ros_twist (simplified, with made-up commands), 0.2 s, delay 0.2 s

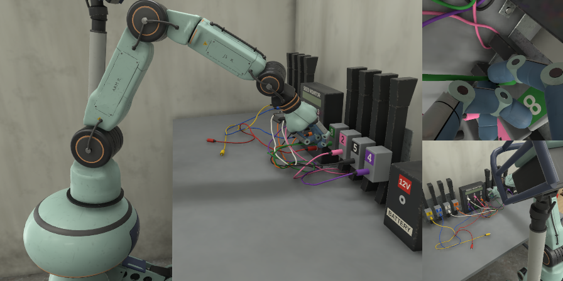R 605 -85 95, 59 1 -81, 81 4 59, 13, tips 0 26 106, 9 -1 136, -8 -2 135. Base. Camera 201 -946 447, 9 94 -33, 99 -12 -6

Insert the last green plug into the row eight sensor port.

twist: {linear: {x: 0.002, y: -0.001, z: 0.005}, angular: {x: 0.00, y: 0.00, z: 0.00}}
gripper: {position: 0.040}
thumb: {thumb_x: 0.000, thumb_y: -0.052, thumb_z: 0.005}
index: {index_x: -0.014, index_y: -0.002, index_z: 0.010}
middle: {middle_x: 0.015, middle_y: 0.001, middle_z: 0.011}
cmd_vel: {linear: {x: 0.000, y: 0.000}, angular: {z: 0.00}}
